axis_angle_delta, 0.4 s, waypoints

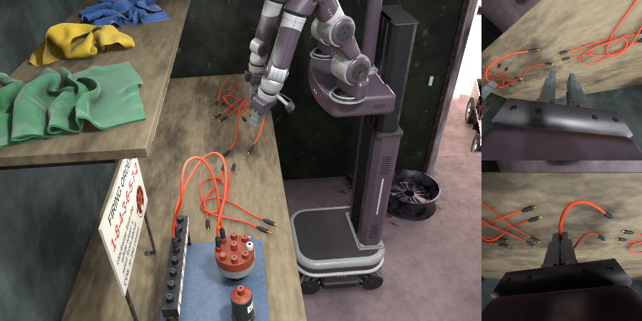R 383 -109 997, 17 -1 -99, -16 99 -4, 6. L 391 231 1076, 30 -25 -92, 65 76 1, 24. Base. Camera 457 1509 1831, 0 -81 -58, -100 4 -6

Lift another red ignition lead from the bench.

right position: 1.3 2.0 5.1; rotation: -0.21 -0.17 0.96 25.7; gripper: 0.0
left position: 0.0 0.0 0.0
base: 0.0 0.0 0.0
